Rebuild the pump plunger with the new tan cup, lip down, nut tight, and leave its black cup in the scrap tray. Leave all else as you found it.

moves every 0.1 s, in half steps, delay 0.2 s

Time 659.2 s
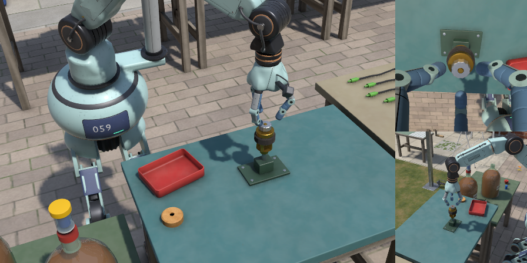C537 R532674492500600500401500516046t500469646i527515646m473515646e462584536

R500518500500514500500t500511500i490495500m510495500
Rt500511500i490495500m510495500
Rt500503499i496498499m504498499
Rt500512494i485491492m515491492
Rt500524486i472483480m528483480
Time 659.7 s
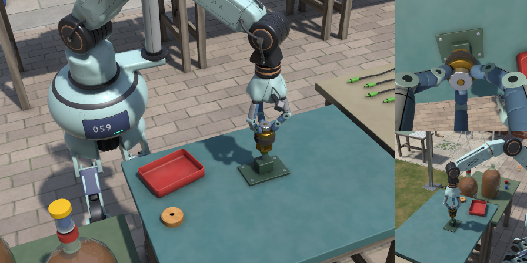C537 R532681493500600500405500531028t500478647i519511646m481511647e463586535

R500498500500498500500t500531481i465479471m536479471
R500498500500486500500i466480473m535480472
R500496500500472500500t500529482i467480473
R500496500500454500500
R500496500500438500500
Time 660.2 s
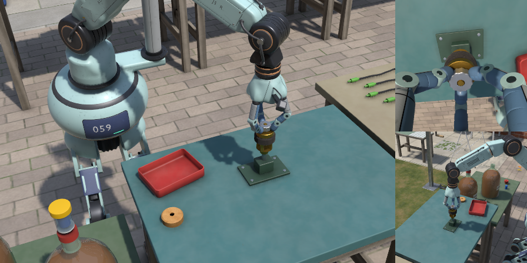C537 R532681493500600500403500524023t500480645i516510645m483510645e463586535

R500496500501416498500
R500496500501398498500
R500496500500390500500
R500496500500388500500
R500496500500388500500
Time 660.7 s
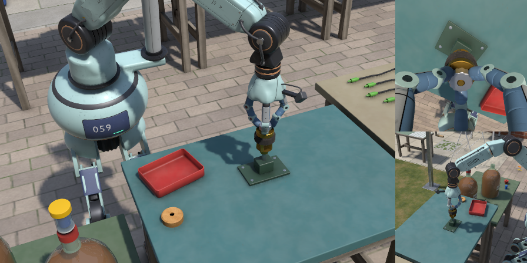C537 R532681493500600500412500452023t500480645i516510645m483510645e463586535

R498496499501386498500
R498496499501388498500
R500496500500388500500
R500496500500388500500
R500496500500386500500
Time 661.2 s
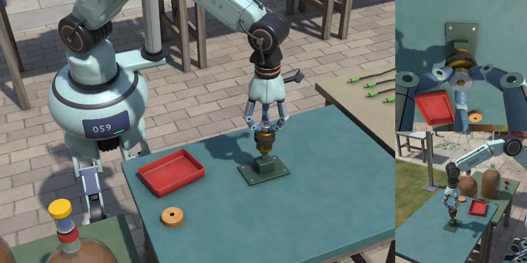C537 R532681493500600500497500400023t500480645i517510645m483510645e463586535

R498496499500388500500
R498496499500388500500
R498496499500388500500
R500496500500388500500
R500496500500388500500
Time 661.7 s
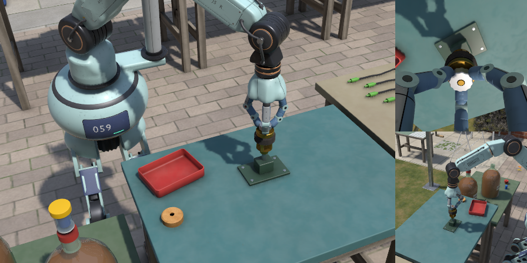C537 R532681493500600500586500448023t500480645i517510645m483510645e463586535

R498496499500388500500
R498496499500386500500
R500496500500386500500
R500496500500388500500
R500496500500388500500
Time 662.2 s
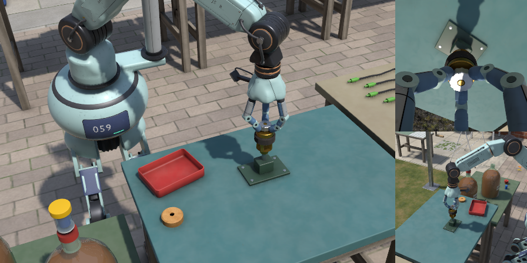C537 R532681493500600500587500549023t500480645i517510645m483510645e463586535

R500496500500386500500
R498496499500388500500
R498496499500388500500
R500496500500388500500
R500496500500386500500
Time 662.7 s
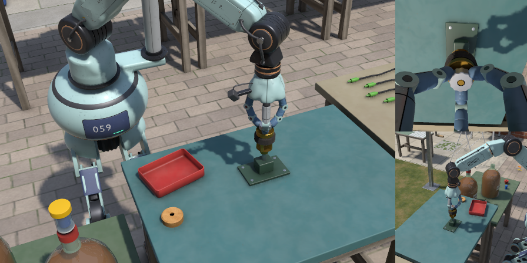C537 R532681493500600500502500600023t500480645i517510645m483510645e463586535

R500496500500396500500
R500496500500434500500
hold
hold
hold
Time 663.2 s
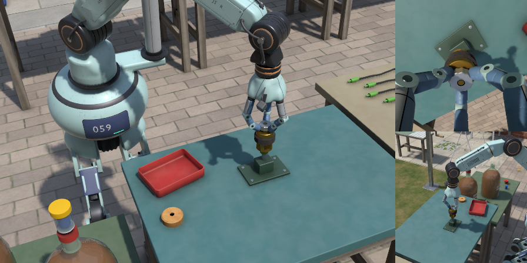C537 R532681493499600500428500569023t500480645i517510645m483510645e463586535

hold
hold
R500494500
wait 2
R500492500t500515493i481488489m519488489
R500492500500508500500t500499500i499500500m501500500
R500492500500548500500t500498500i501501500m498501500
R500494500500594500500t500498499i502501499
R500498500500616500500m499500499
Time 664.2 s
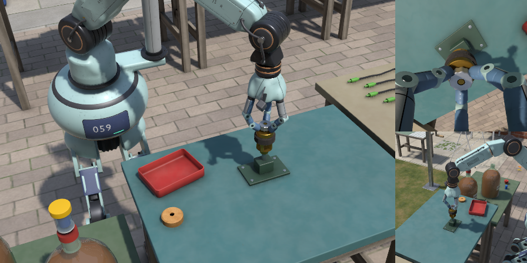C537 R532680493499600500433500574027t500479645i518510646m482512646e463586535

R500502500500620500500t500499500
R500502500500622500500t500500501
R498500499500620500500i499500500
R498500499499618502500t500501500
R500500500499618502500
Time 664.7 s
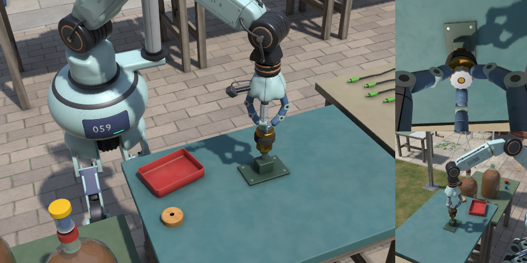C537 R532680493500600500534500594030t500477645i520511645m481512645e463586535

R502500501500622500500
R500500500500622500500
R500500500500618500500
R500500500500618500500
R500500500500620500500
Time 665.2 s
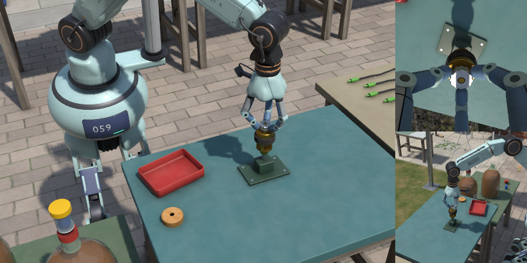C537 R532679493500600500599500511030t500477645i520511645m480512645e463586535

R500500500500622500500
R500500500500620500500
R500500500500620500500
R500500500500620500500
R500500500500620500500
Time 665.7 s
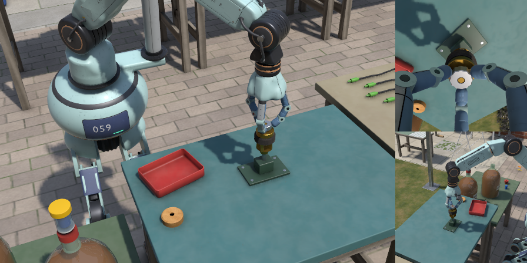C537 R532679493500600500553500415030t500477645i520511645m480512645e463586535

R500500500500620500500
R500500500500618500500
R500500500500622500500
R500500500500622500500t500502502i499499502m501499502
R498500499500620500500t500497502i503502502
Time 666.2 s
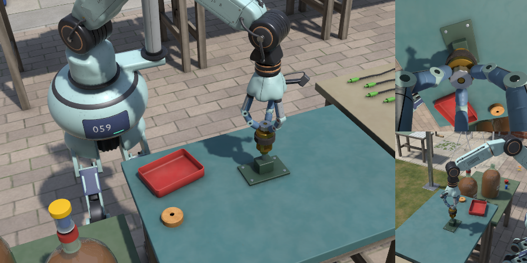C537 R532679493500600500448500415030t500477645i520511645m480512645e463586535

R498500499499620502500m502498501
R500500500499620502500t500503499i496498499m502498499
R502500501500604500500t500511496i488493495m509494495
R502500501498520499500t500516494i481489491m516490491
R500500500500432500500i484491492m515490492
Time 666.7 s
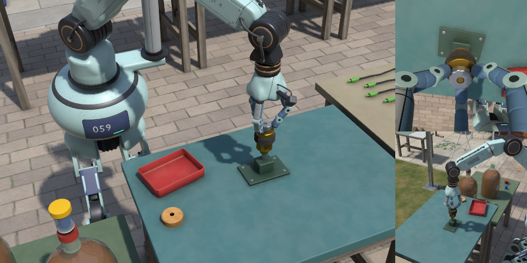C537 R532680493500600500400500509029t500477647i520511646m482511646e463586535

R500498500500388500500t500510496i489493494m512492494
R500498500500380500500t500511496i488491494
R500498500500380500500t500512495i487490493m514491492
R500500500500380500500t500514494i485489492m516490491
R500500500500380500500t500515493i484488491m517489490
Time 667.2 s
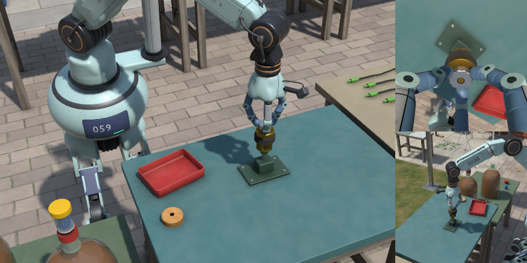C537 R532680493500600500418500443026t500479646i517511646m482511646e463586535

R500498500500382500500
R500498500502380501500
R500498500502378501500
R500498500500380500500
R499498502501382498500
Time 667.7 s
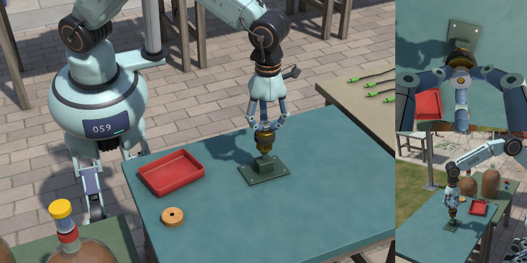C537 R532680493500600500517500401025t500479646i517511646m483511646e463586535

R500498500501380498500
R498500499500380500500
R498498499500382500500
R500498500500380500500
R500498500500378500500
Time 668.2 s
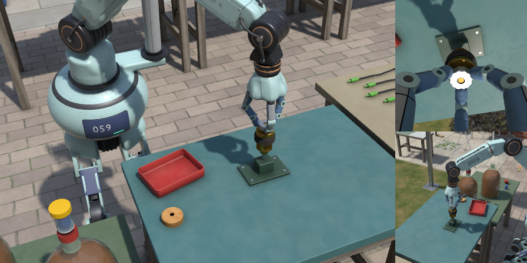C537 R532679493500600500596500471025t500479646i517512646m483510646e463586535

R498498499500380500500
R498500499500380500500i485487490m517491491
R500498500500380500500
R500498500500378500500
R500498500501378498500
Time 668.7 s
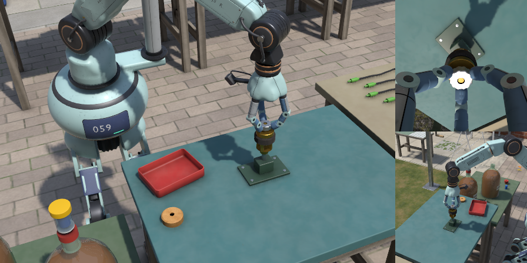C537 R532679493500600500568500573025t500479646i517511646m483511646e463586535

R498496499501378498500
R498496499500378500500
R500494500500380500500
R500494500500388500500
R500494500501430498500
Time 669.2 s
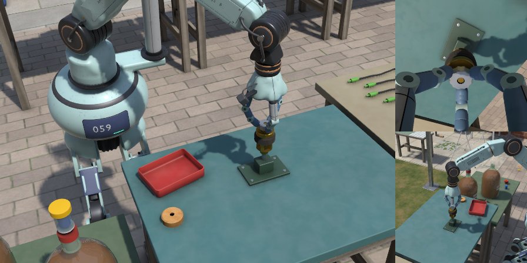C537 R532679493499600500463500593025t500479646i517511646m483511646e463586535

R500494500501474498500
hold
hold
R500500500t500511495i489490493m513492493
R500502500498508499500t500504498i496496498m504497498
R500502500500550500500t500499500i501500500m499500500
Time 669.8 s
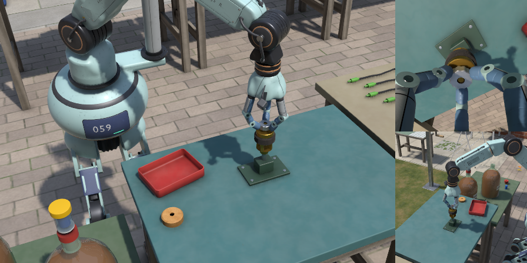C537 R532679493500600500428500569025t500479646i517511646m483511646e463586535

R500502500500594500500t500497500i502502500m497501500
R500502500499616502500t500496500i503503500m496501500
R500502500499622502500i502502500
R500502500500620500500
R500500500500622500500t500499500i501500500
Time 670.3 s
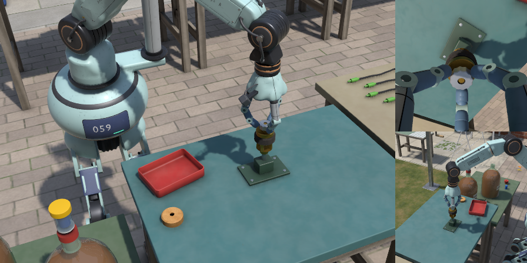C537 R532679493500600500478500598032t500476646i520513646m480513646e463586536

R500500500500620500500t500499500i502500500m499500500
R500500500500620500500m498500500
R500500500500618500500
R500500500500620500500
R500500500500622500500
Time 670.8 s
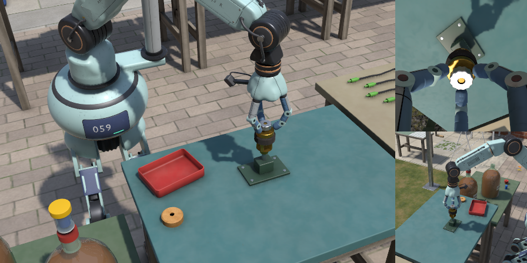C537 R532680493500600499578500562036t500474646i523513646m478513646e463586535

R500500500500620500500
R500500500500618500500
R500500500500618500500
R500500500500622500500
R500500500500620500500
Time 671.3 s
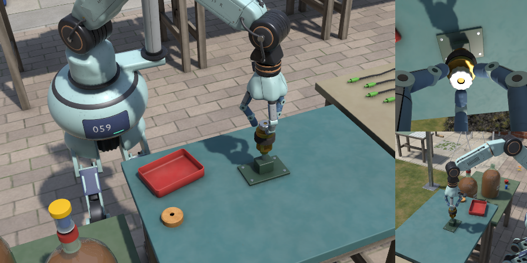C537 R532680493500600500590500457038t500473646i523513646m477513646e463586535

R500500500500618500500
R500500500500620500500
R498500499498620499500
R498500499498620499500
R500500500500620500500
